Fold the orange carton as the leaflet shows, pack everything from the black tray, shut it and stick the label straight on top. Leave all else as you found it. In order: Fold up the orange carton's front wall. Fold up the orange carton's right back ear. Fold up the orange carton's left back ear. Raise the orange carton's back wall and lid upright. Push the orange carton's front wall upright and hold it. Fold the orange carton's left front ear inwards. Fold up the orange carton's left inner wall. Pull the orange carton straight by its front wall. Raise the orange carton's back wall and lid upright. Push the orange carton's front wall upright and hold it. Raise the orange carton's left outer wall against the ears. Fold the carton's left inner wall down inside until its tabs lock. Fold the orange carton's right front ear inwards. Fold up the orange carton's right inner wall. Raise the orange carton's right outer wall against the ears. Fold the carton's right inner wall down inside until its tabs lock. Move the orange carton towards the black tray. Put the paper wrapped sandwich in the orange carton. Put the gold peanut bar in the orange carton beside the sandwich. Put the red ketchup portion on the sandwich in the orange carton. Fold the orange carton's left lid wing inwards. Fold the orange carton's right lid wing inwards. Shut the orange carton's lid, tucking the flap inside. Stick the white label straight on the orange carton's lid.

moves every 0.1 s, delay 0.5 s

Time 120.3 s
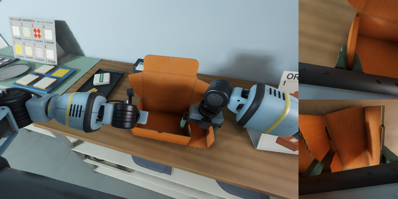C546 R551624320494600499598505481110e613563271 L490618342513577562598501479009e407568306

R491505508
R490504506
R492501504
R493495503501499503500
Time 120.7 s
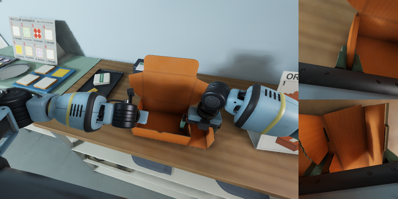C546 R551625320497600499598503480109e612563272 L490618342513578562598501479009e407568307

R492487503501499506500
R491480503502500510500
R488475504503500515500
R485473504504500518500
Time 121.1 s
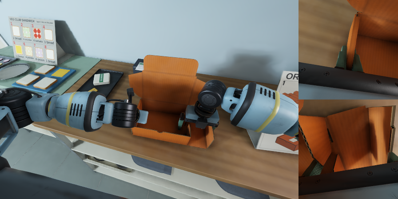C546 R549625322497600498598502480110e609563274 L490619342512578561598501480009e406568306

R481473505504499520500
R478475506504499521500e510503490
R478479506504500521500e509505490
R481483505504501520500
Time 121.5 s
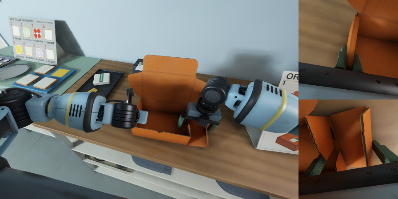C546 R548620322491600499598509480110e612562272 L489618342512578562598501480009e406568306

R483488504504501519500
R485491505504500518478
R494499506506500512500
R505506507507500504461
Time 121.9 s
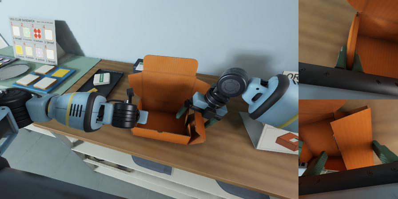C546 R542608324466594504592534481110e617562268 L490618342512578562598501480009e407568306

R509507508509500500500
R507506510511500499478
R506505509511500499500
R505503509510500499500
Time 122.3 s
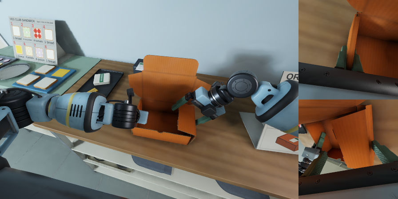C546 R535602325441580509579560483109e619567264 L490618342512578562598501480009e407568306

R503503506
hold
hold
hold
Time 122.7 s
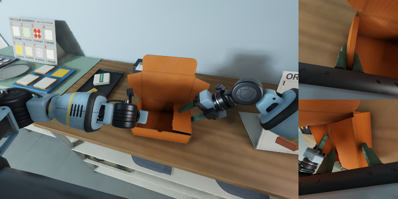C546 R538605328440577519577563491059e622569260 L489619342511578562598501482009e407568307

R499504505502500493497
R498506508503501486495
R498510507504502484500
R498514504505503484492
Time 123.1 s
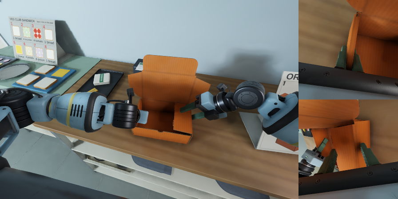C546 R539605330440576526578563496058e623570258 L490618342511577562598501481009e407568307

R500517502504505484500e490494513
R499518502504505485490
R501517502505504486500
R499515502506504489490
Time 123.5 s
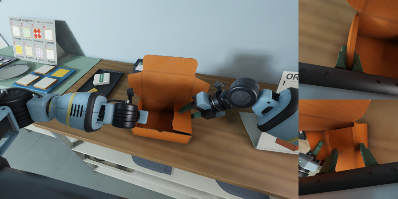C546 R539607331452583529586551497054e621568261 L490619342511578562598501481009e407568307

R502512501506504490490
R501511501505504490490
R503510501505505490487
R503509501506505490490
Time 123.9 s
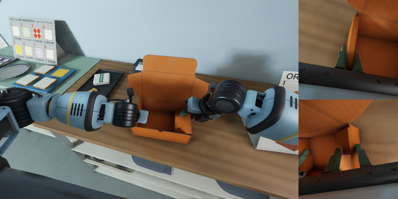C546 R540612332476589538596529494037e618565266 L489619342511578561598501481009e407568307

R502509502507505490491
R501509502509505491492
R502509503510503494494
R502509503509502496495e497505501
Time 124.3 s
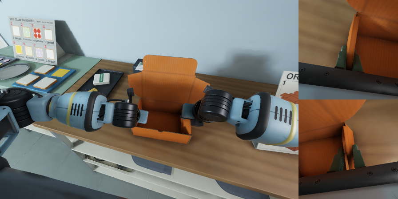C546 R543615332495588547599512489019e614565269 L489619342511578561598501481009e407568307

R502511503506502497495
R502512503
hold
R502513503
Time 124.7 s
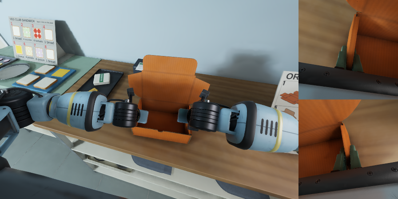C546 R544615332511581558598499483010e610566272 L489619342511578561598501481009e407568307

R502517503500502498500
R502520503
R502525503
R502528502
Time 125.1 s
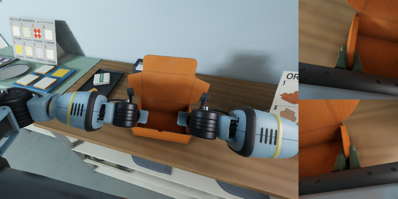C546 R544615332512576564599499483009e610566272 L490619342511578561598501481009e407568307

R502529502
hold
hold
hold
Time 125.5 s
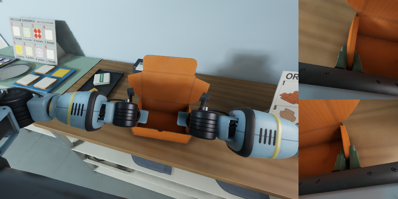C546 R544615333512576564598499483009e610567273 L490619343511578561598501481009e407568307

R502524502
R502522502496502499510
R502521502496502499506
hold
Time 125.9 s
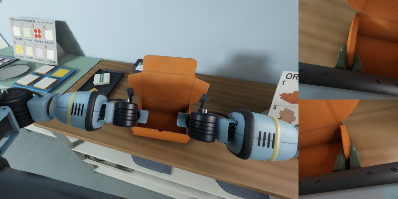C546 R544616333512574566598499483009e610568272 L490619343511578561598501481009e407568307

R502508504
hold
hold
hold
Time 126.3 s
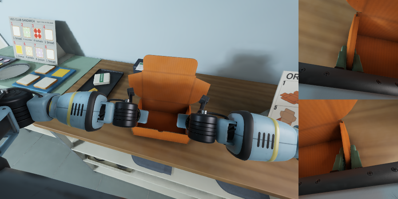C546 R544619332512576564598499482016e610569272 L490618342511578561598501481009e407568307

hold
R502516504
R502522504
R502523504
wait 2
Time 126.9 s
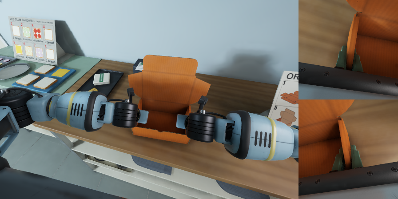C546 R544619332513577563598498482015e610569272 L490618342511578561598501481009e407568307

hold
R503510505e497502501
R503502506504502497486e497498502
R503500506
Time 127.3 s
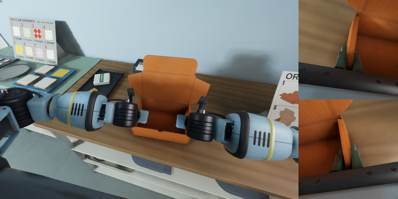C546 R544620332512578562598499482015e610569272 L490619343511578561598501481009e407568307

hold
hold
hold
hold
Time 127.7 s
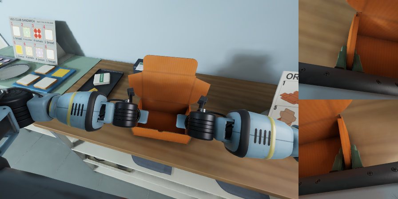C546 R544620332512579561598499482015e610569272 L490619342511578561598501481009e407568307

hold
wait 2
R502508505
R502513505
R502517504
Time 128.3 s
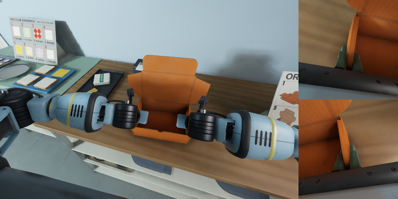C546 R544620332512577562598499482009e610568272 L490619342511577562598501481009e407568307

R502520504
R502520504
R502520504
hold
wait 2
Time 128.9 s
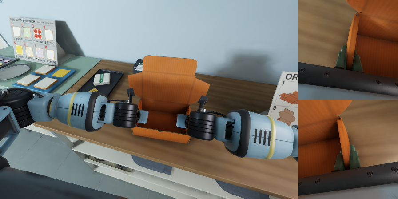C546 R544620332512578561598499482009e610569272 L490619343511578561598501481009e407568307

R502519504504502497510
R502519504504502497505
hold
R502517504
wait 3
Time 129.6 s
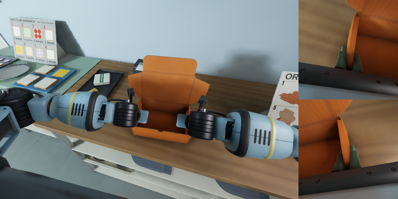C546 R544621332512578561598499482014e610569272 L490619343511578561598501481009e407568307

hold
R501514502502501498496 L500507501506501503505
R500511501500501499500 L499505500504501502500
R499507500500501499497 L498503499502500501500
R499504499501500499500 L498502499500500501500
R499503499501500499497
R499502499 L498501500
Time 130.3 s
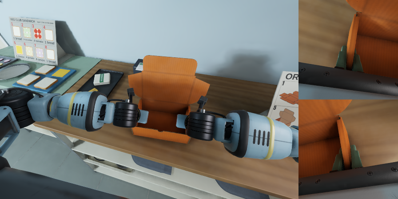C546 R544621332512578561598499482014e610569272 L490619343511578561598501481009e407568307

R499498500 L499497500
R500493500501501499500 L500492500
R504489497e503491501 L503489497
R508489494 L507489493e508493505
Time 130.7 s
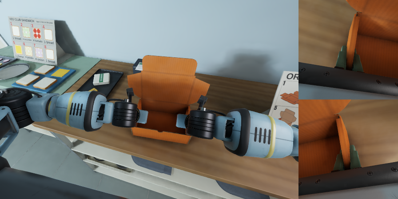C546 R544621331511580558598499483010e609569271 L489619341511579560598500482010e407568306

R514493488 L513494488e515496507
R519497484 L518498483
R523501480 L522502479
R525500478 L524501479
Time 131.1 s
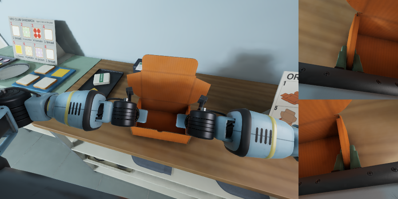C546 R543619331511580559598499482009e610568271 L489617341511579561598501481009e406567306

R523501478 L522501479
R520500481 L519501481e526503504
R515500487 L514501487e520501503
R510500492 L509502492e513501502
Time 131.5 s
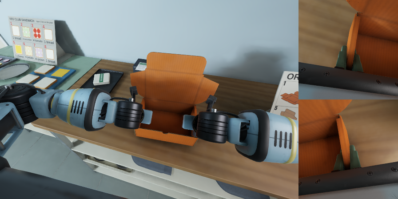C546 R549616326511579560598499482009e615565267 L494613336511579561598500481009e412566308

R505501496
L500501499
hold
hold
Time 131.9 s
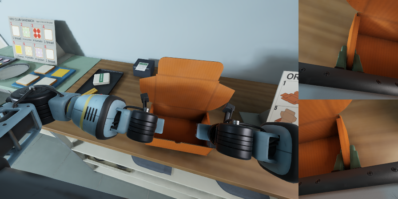C546 R559615317511579560598499482009e625565258 L504613327511579560598500482009e423569311

hold
B501503500
B502508499
B503513498
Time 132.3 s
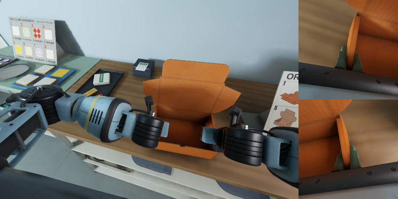C546 R561615315511579560598499482009e627564255 L507613325511579560598500481009e426569311

R499500500 B504518497
B505523496
B506526495
B507529495
B508532495
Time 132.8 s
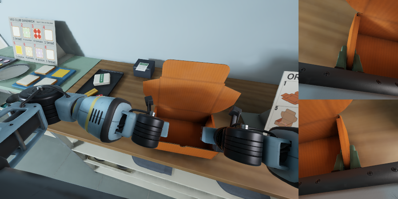C546 R561615315511579560598499482009e627564255 L507613325511579560598500482009e426569311

B509535494
B509536493
B508536493
B508535494
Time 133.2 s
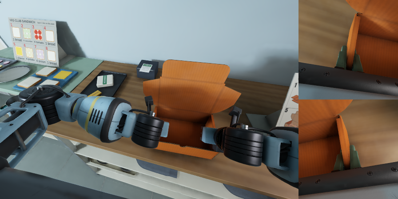C546 R561615315511579560598499482009e627564255 L507613325511579560598500481009e426569311

B508534494
B508531495
B507528495
B506526495
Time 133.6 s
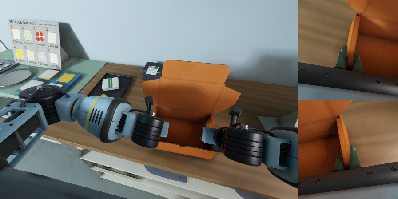C546 R561615314512579560598499482009e627564255 L507613325511579560598500481009e426569311

B505522496
B504517497
B503512498
B502507499
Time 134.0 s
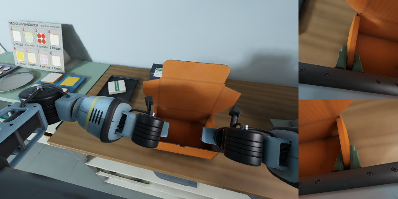C546 R561615314512579560598499482009e627564255 L507613325512579560598500481009e427569311

hold
hold
R501509499500500500495 L501509499500500500490
R500517500 L500517500
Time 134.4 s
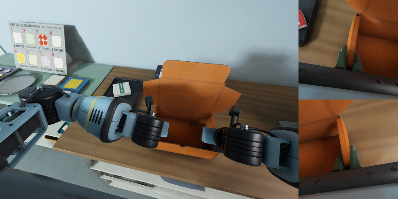C546 R561615314512580560598499482009e627564255 L507614325512579560598500481009e426569311

R499514501 L499514500
R500507500500500500527 L500507500500500501527
L500503500
R500503500
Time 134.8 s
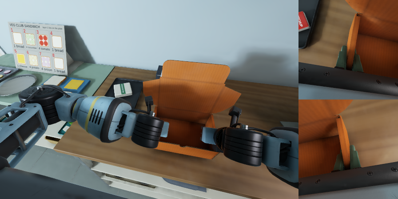C546 R561615314512579560598499482009e627564255 L507614325511579560598500481009e426569311

hold
L500502500
R500501500 L500500500
R500496500 L501496500
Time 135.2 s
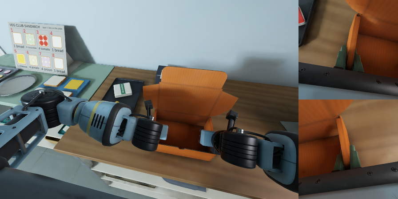C546 R561620315511580559598499482012e627567254 L507618325512579560598499482019e426572310

R500483499 L501483499
R499469497e503483503 L499467498e500482505
R499460495500496499500 L495456498e497475506
R500457495498490498540 L488453500e491474505
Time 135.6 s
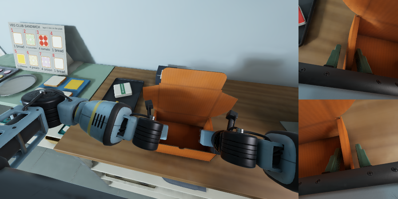C546 R561620315511580559598499482036e627567255 L507619325511580559598500482036e426572310

R505463493496479497540 L472462504497497500500e474478500
R511473491494469496540 L457475508493494500540e459485493
R517482489493466496540 L453487513491492500540e454490488
R520489489493467496538 L454497515491491500540e457494486
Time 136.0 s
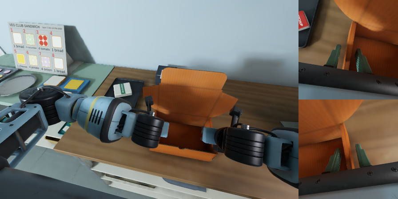C546 R561613314511580560598499482036e627563255 L507611324511580560598500481036e426568311

R522494489494467497500 L460502522490491500540
R523496488494468497500e512492466 L468503531490491500538
R524496487494468496500e507492475 L475503537490491500500
R524497486494468496500 L483504542490491500500
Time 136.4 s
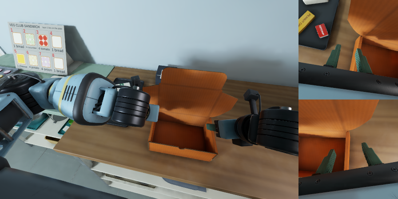C546 R563597311497583556599495513072e635552246 L495594326509582556599499485043e415559311

R525497486494467496500 L489504547491491500500
R528497485494464495500 L491504550490491500500
R528496485494464495500 L491504550490490500500
R518497490495477497500 L492503546491491500500
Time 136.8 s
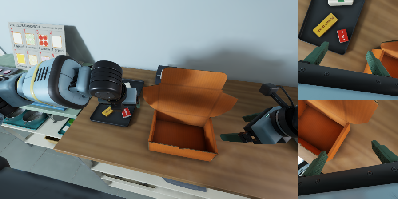C546 R573593306476588541580494559110e642547230 L477594336503590544600497499101e400557305

R506500496498492499500 L493502540492492500500
L494502534495494500500
L496501527497496500500
L498501516
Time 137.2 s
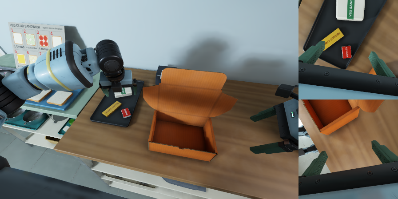C546 R585592300467593518540497591110e643546224 L470596356498596529599498513110e403556307

hold
hold
hold
hold
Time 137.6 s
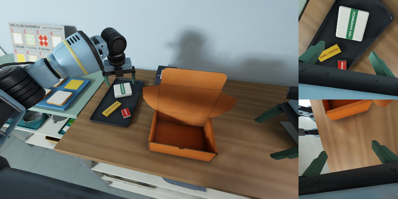C546 R590591297466594507521500598110e643546224 L467598374496599516597500525110e415555312

hold
L501499500
R500499500
hold
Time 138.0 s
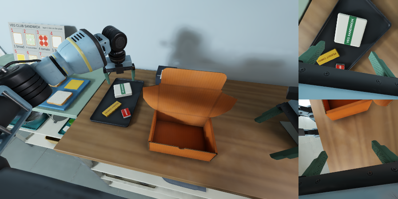C546 R590591297466594507521500598110e643546224 L466598379496599515596500527110e419554313

hold
hold
L497511509
L495523519e512504503
L494531521
